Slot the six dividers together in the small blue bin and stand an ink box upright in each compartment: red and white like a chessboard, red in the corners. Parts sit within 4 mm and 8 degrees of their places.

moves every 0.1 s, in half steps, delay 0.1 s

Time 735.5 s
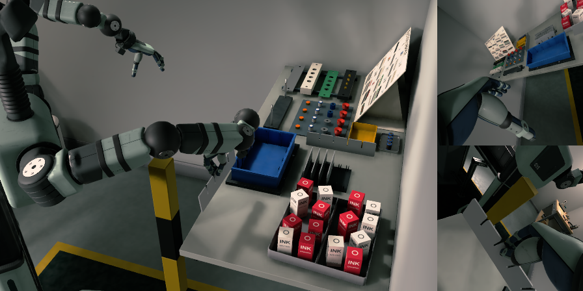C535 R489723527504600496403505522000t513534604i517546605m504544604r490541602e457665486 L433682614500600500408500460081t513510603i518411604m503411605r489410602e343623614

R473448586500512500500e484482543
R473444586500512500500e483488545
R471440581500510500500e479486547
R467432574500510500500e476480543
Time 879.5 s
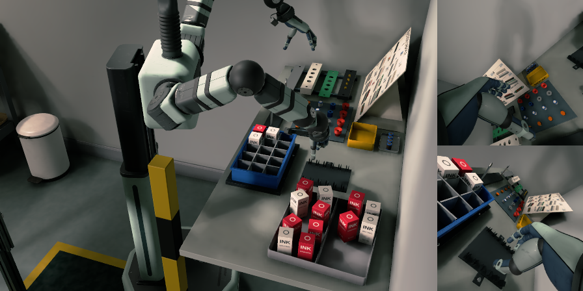C535 R572737561500600501543499590026t513512605i513566605m505536562r492534555e510645520 L565682650500600500401500511081t513510603i518411604m503411605r489410602e487623695

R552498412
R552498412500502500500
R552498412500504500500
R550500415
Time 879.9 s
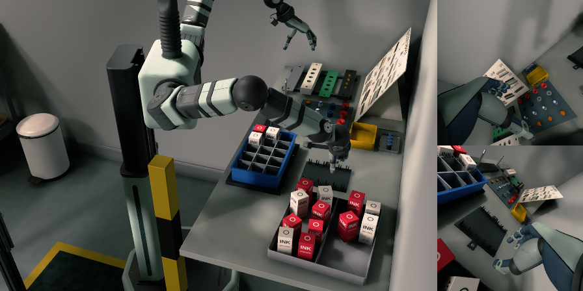C535 R582736544500600501545499590026t513512605i513566605m505536562r492534555e512653515 L565682650500600500401500511081t513510603i518411604m503411605r489410602e487623695

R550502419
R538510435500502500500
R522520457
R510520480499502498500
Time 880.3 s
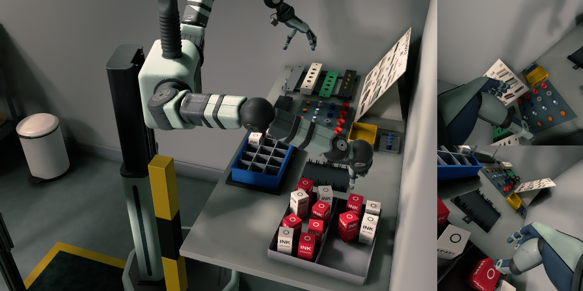C535 R593737526500600501546500589026t513512605i513566605m505536562r492534555e517668513 L565682650500600500401500511081t513510603i518411604m503411605r489410602e487623695

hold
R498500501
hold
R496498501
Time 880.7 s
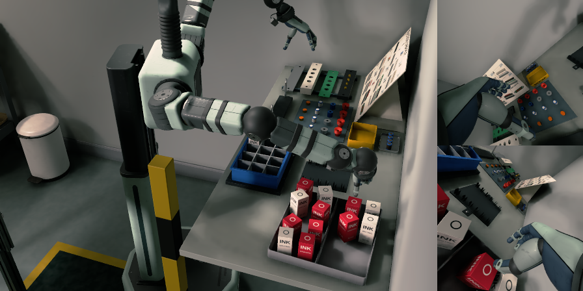C535 R595741521500600500547500588026t513512605i513566605m505536562r492534555e518673513 L565682650500600500401500511081t513510603i518411604m503411605r489410602e487623695

R496490499500502500500t500497500i500503500
R496476495500504500500
R492474488500512500500i500503500
R484488476500522500500
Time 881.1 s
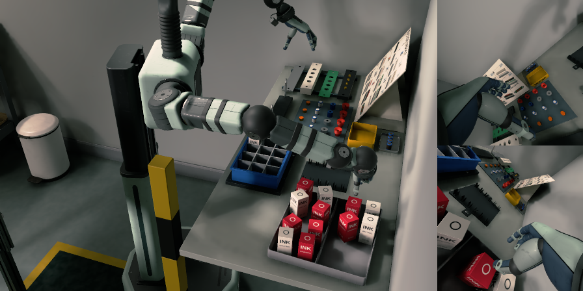C535 R595739521500600500548500588029t513511605i513568605m505536562r492534555e517671513 L566682650500600500401500511081t513510603i518411604m503411605r489410602e487623695

R479500467500530500500
R478504463498534501500
R480504462498534501500
R480504464500534500500
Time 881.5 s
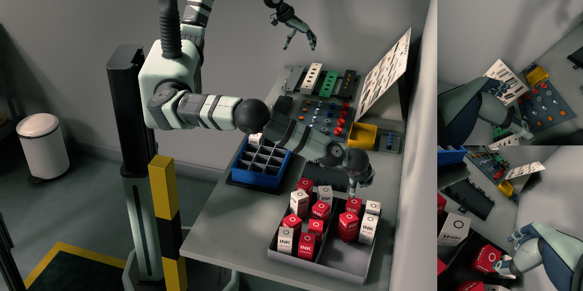C535 R591738514500600500565500576030t513510605i513569605m505536562r492534555e512663508 L565682650500600500401500511081t513510603i518411604m503411605r489410602e487623695

R480506464500534500500e474484477
R480504462500534500500e473488475
R478504465498532501500
R481504466498532501500
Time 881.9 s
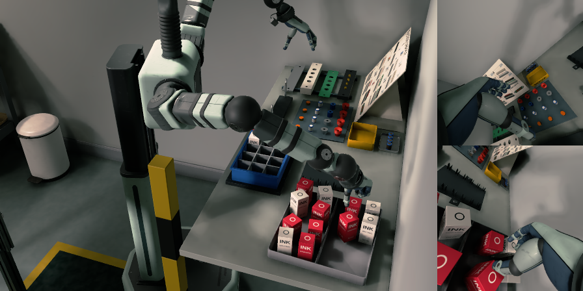C535 R588739506500600501582500557030t513510605i513569605m505536562r492534555e506659503 L565682650500600500401500511081t513510603i518411604m503411605r489410602e487623695

R484502471500526500500
R488500481499518498500
R492500488499512498500
R495498497500506500500
